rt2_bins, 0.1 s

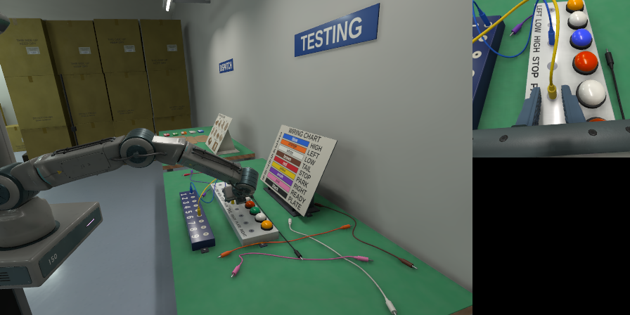R 687 270 58, -25 73 -64, 94 33 1, 27. Base. Camera 718 -691 514, -1 96 -28, 100 -1 -6

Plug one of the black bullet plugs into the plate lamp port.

0 131 120 137 128 125 130 191 128 128 128
